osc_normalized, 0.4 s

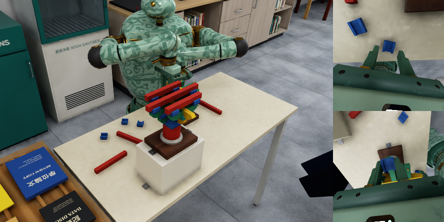R 526 -121 1003, 0 -1 -100, -95 -32 0, 28. L 332 28 845, 0 0 -100, 6 -100 0, 45. Base. Camera 1509 -569 1642, -74 34 -57, 40 92 3

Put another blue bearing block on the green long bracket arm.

[-0.014, 0.046, -0.027, 0.000, 0.000, 0.000, 1.00, 0.000, 0.000, 0.000, 0.000, 0.000, 0.000, 0.18, 0.000, 0.000, 0.000]
